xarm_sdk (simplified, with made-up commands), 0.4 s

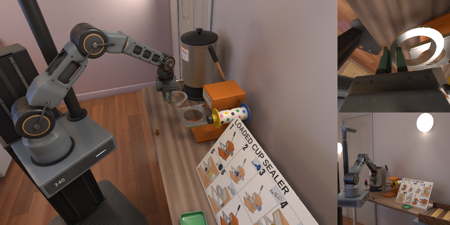R 161 533 975, 0 0 -100, 75 67 0, 15. Base. Camera 783 -74 1585, -55 54 -63, 73 68 -6
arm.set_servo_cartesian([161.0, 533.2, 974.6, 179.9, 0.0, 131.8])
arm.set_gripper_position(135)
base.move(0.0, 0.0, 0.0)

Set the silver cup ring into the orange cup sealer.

arm.set_servo_cartesian([230.2, 518.0, 971.1, 179.8, 0.3, 119.0])
arm.set_gripper_position(86)
base.move(-0.1, 0.0, 0.0)
